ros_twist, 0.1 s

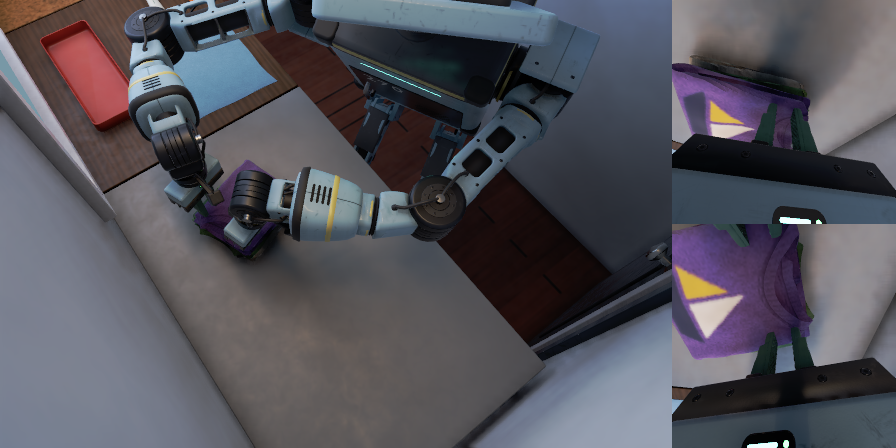R 509 -267 858, 1 8 -100, 99 -10 0, 21. L 522 -151 857, -2 -18 -98, 100 -10 0, 21. Base. Camera 833 185 1827, -39 -18 -90, -47 88 2

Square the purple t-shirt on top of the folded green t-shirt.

right_twist: {linear: {x: -0.001, y: 0.000, z: -0.018}, angular: {x: 0.00, y: 0.00, z: 0.00}}
right_gripper: {position: 0.021}
left_twist: {linear: {x: 0.000, y: 0.000, z: -0.017}, angular: {x: 0.00, y: 0.00, z: 0.00}}
left_gripper: {position: 0.021}
cmd_vel: {linear: {x: 0.000, y: 0.000}, angular: {z: 0.00}}
